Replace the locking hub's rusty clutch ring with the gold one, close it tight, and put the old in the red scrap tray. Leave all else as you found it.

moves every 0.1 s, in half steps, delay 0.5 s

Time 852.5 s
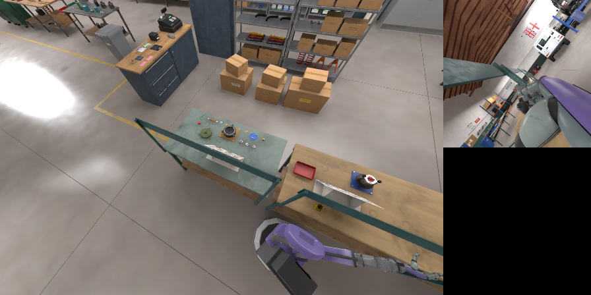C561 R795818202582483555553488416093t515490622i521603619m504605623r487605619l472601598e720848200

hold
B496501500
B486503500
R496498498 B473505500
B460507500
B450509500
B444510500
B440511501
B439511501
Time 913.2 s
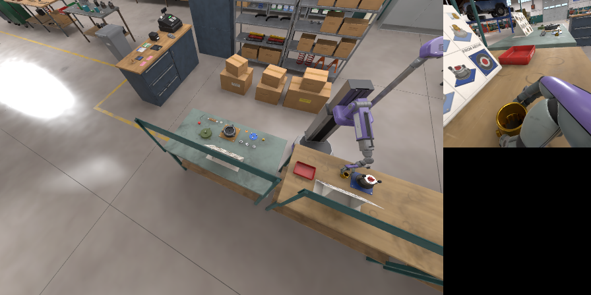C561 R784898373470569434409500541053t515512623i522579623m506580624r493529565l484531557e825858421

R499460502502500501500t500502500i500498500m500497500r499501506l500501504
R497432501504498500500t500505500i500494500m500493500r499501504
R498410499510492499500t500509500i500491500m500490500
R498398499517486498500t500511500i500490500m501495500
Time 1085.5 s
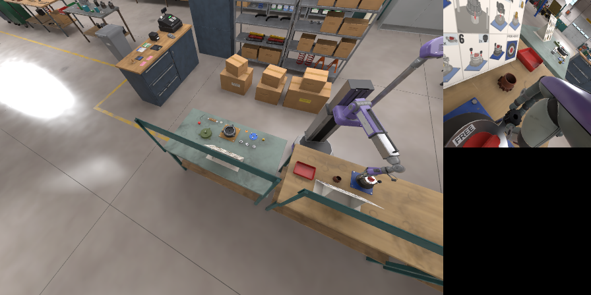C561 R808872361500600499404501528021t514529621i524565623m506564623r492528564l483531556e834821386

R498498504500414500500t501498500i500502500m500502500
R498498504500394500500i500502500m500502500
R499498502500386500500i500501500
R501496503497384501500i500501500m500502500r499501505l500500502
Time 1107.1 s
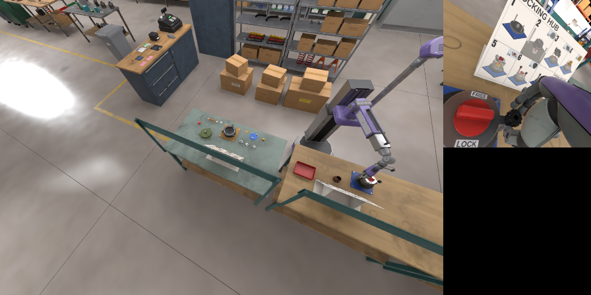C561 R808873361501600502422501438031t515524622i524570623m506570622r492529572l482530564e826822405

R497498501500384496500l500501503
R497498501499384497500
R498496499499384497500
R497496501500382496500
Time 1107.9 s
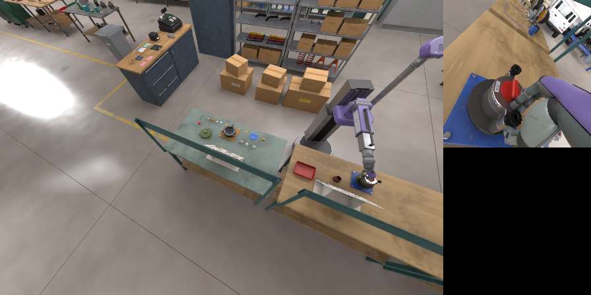C561 R808873361498600500569501427032t515524622i524570623m506571623r492531578l482532570e793822403

R500496500503424499500i500494500m500494500
R499496502503462499500t500504500i500494500m500494500
Rt500501500i500498500m500499500
Rt500507498i499495499m500496498r500500498l501500499
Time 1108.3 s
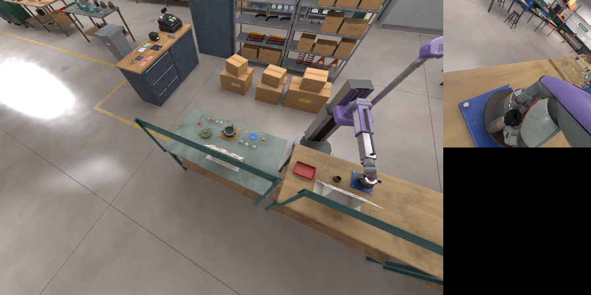C561 R807873361499600499599501512031t515524622i524570623m506571623r492531579l482532571e786822382

Rt501515495i499493498m500493496r500499496l501499497
R499498502500516500500t502518494i499491498m500491496l502499496
R499498502500546500500r500499496l502499496
R498498504500576500500i498491498r500499496l502500496
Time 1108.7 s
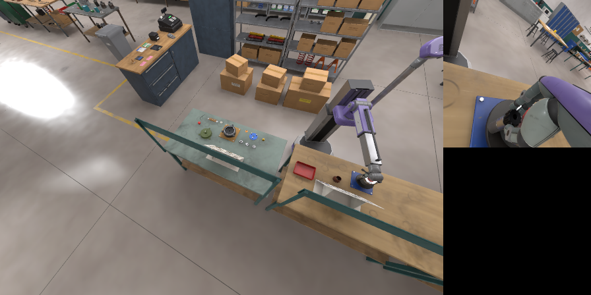C561 R808872361500600500585500553023t515527622i524565623m506565624r492531579l482532571e791822368

R498498504500598500500t502516495r500499496l501499496
R499498502498610499500r500499496l501499496
R499498502497616501500r500499496l501499496
R499498502497616501500t502515495r500499496
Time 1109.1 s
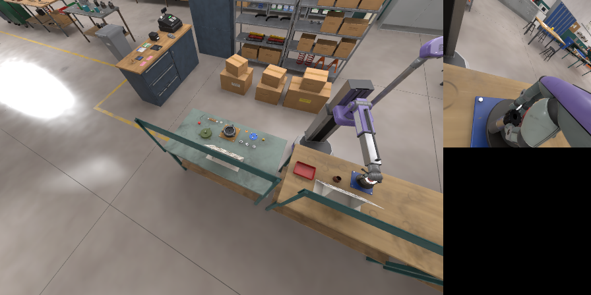C561 R808873361500600500587500550021t515529622i524565623m506565623r492531576l482531568e790822368

R498498504497616501500r500499496
R498498504497614501500r500499496l500501499
R501498503497614501500
R501498503497616501500r500500496l500501499
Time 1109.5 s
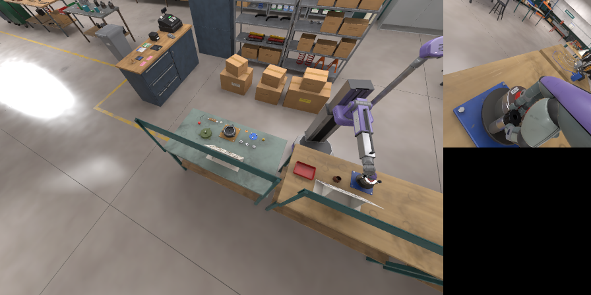C561 R807873361500600501599500486021t515529622i524565623m506564623r492530572l484530562e786822385

R501498503499616502500
R499498502499616502500
R499498502498614504500
R499498502500614504500t506515495r499500497l500501500
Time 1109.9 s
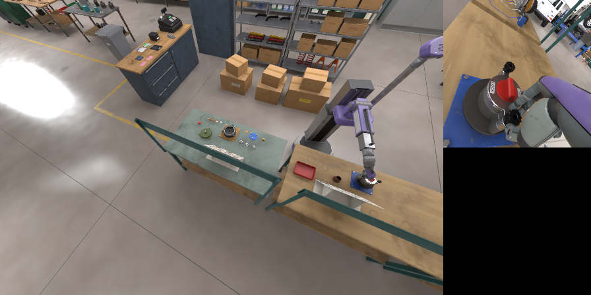C561 R807873361500600501548501412021t515529622i524565623m506565623r492528567l484530559e794822405

R500498500501616503500
R499498502501608503500
R499498502500594504500
R500498500501566503500t510515495
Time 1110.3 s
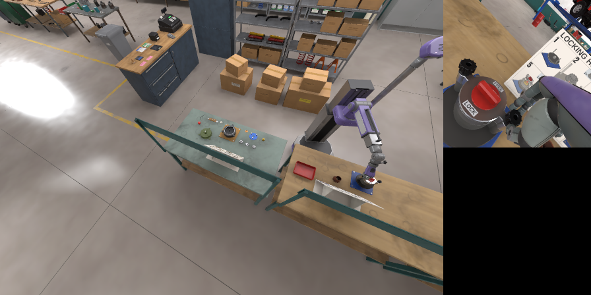C561 R807873361501600501467501406020t512529622i524564623m506565623r492528565l483531557e812822413

R500498500501532503500
R499498502502510501500
hold
hold
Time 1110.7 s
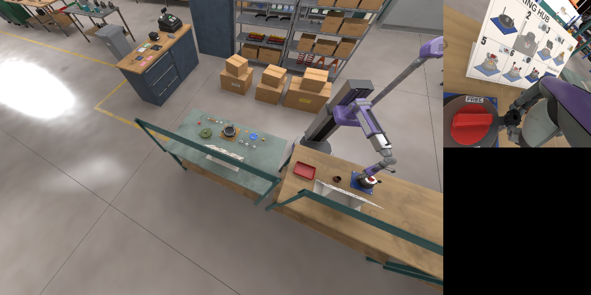C561 R807873361501600500414501449020t511529621i524564623m506564623r492528564l483531556e828822404

R499498502500522500500t509519494i498490498m499491497
R499498502500544500500t509520493m499490497
R500498500500552500500i498489497
R500498500500550500500i498488497
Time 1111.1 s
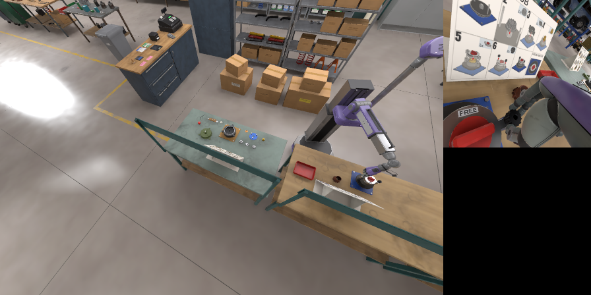C561 R807873361500600500403500476020t513529621i524564623m506564622r492528564l483531556e832822397

R500498500500534500500t510520493
R499498502
Rt504519493m500489495
hold
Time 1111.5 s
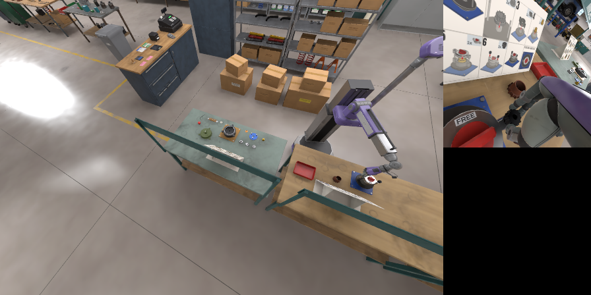C561 R807873361500600500400500490020t513529621i524564623m506564623r492528564l483531556e833822393

R498498504500504500500
R498498504500518500500
R498498504500534500500
R498498504501542498500
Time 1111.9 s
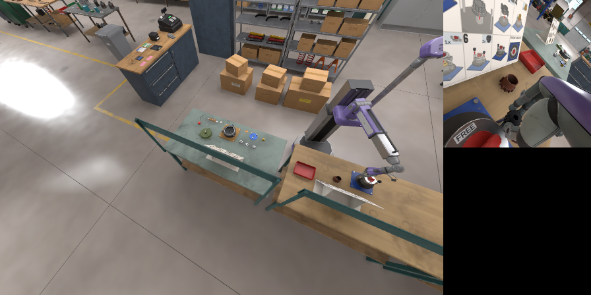C561 R807873361500600500401500514019t517530622i525563623m505565623r492528564l483531556e834822386

R499498502501542498500
R499498502500528500500
hold
hold
Rt503515495i498493498m500492497
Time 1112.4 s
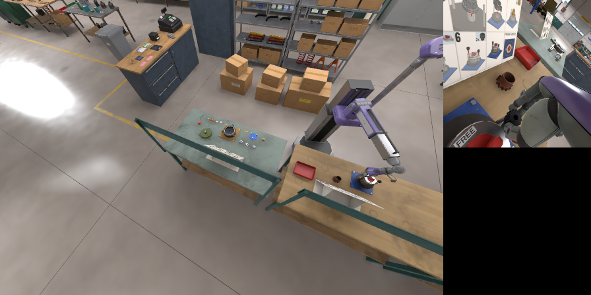C561 R808873361500600500403500526019t516529622i525563623m506564623r492528564l483531556e834822383

R498496504t501505498i499498499m500497499r500500499l501500500
Rt500499500i500501500m500501500r500500501l500499500
R500494504r499500500l500500501
R500488504i500501500m500501500r500500499l500500501
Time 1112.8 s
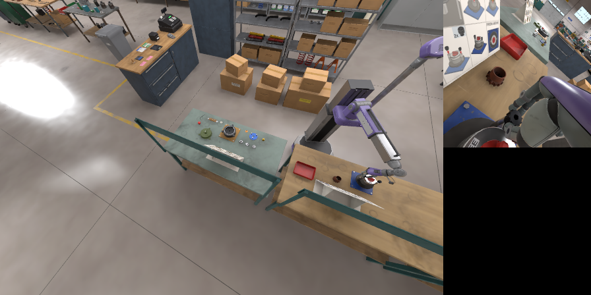C561 R807873361500600500410500544019t517529622i525563623m506565623r492528564l483531556e833822377

R499478502i500499500r500500499l500501500
R496460503497498501500t500499500i500501500m500502500
R494446503493496501500t500495500i499506500m500505500r500500503l500500502
R478450511482492504500t499491500i499510500m500509500r500500505l501499506
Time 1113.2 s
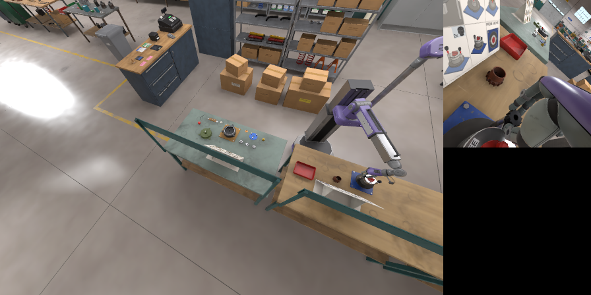C561 R807873361500600500410500544023t516527622i525564623m506566623r492528565l483531556e833822377

R458466518474488506500t499489500i499512500m500511500r500502509l500500510
R432494529468486508500t499489500i500512500m500511500r500501506l500500506
R413514535466486509500t499489500i500512500m500511500r500501504l500500505
R402526538466486509500t499491500i500509500m500509500r500501503l500500504
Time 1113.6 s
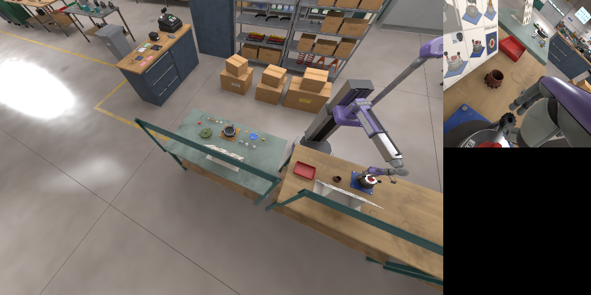C561 R807867361500600499410500544025t517527622i525566623m506568623r492528564l482532556e833818378

R399530539465486510500r500501503l500500504
R398532538465486510500r499501503l500501502
R399534539463484509500l500501502
R408538534463484509500l500501502
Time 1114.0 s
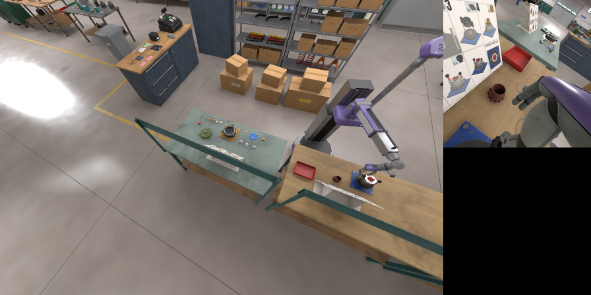C561 R799862363497598483407503537048t516516622i524578623m506579623r492530573l482531564e827813390

R426542528466486509500l500501502
R450548521466486509500
R472552514465486510500
R488550509465486510500
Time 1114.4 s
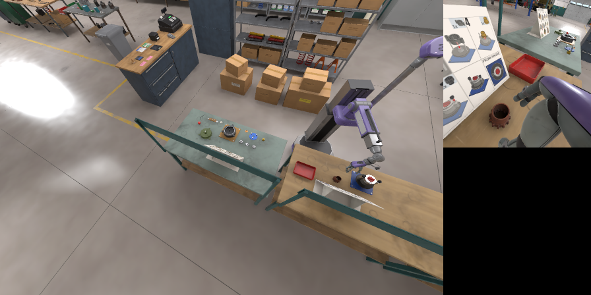C561 R776868370494590456403506524065t515507622i524587623m506588623r491531577l482531568e812821411

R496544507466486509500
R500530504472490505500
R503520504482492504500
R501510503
